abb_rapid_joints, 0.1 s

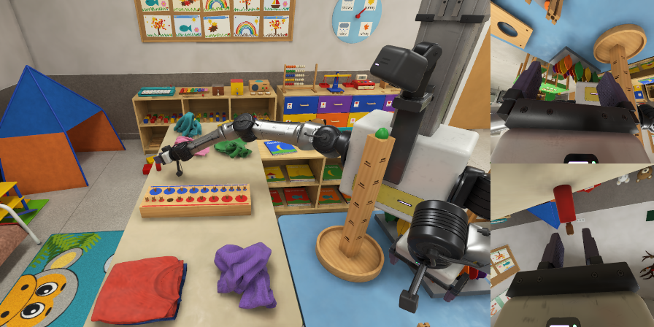R joints 35 86 -70 45 21 -21 -78, 321 -989 79, 32 -85 -41, 94 35 0, 34. L joints 100 40 -82 114 126 -108 -109, 381 162 287, -40 7 -91, -18 -98 0, 94. Torso joints 207. Base. Camera 885 141 754, -63 -59 -51, -69 73 0
T_ROB_R: MoveAbsJ [35.5,85.6,-70.1,45.1,21.4,-20.6,-78.0], vmax, fine, tool0;
T_ROB_R: g_MoveTo 33.5;
T_ROB_L: MoveAbsJ [100.3,40.1,-82.3,114.0,126.1,-108.5,-109.0], vmax, fine, tool0;
T_ROB_L: g_MoveTo 94.0;
Set_torso [206.6];
Set_base [0.0,0.0,0.0];

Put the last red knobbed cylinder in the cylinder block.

T_ROB_R: MoveAbsJ [38.3,81.3,-70.3,36.4,26.3,-16.7,-86.1], vmax, fine, tool0;
T_ROB_R: g_MoveTo 18.5;
Set_base [0.1,0.0,0.0];
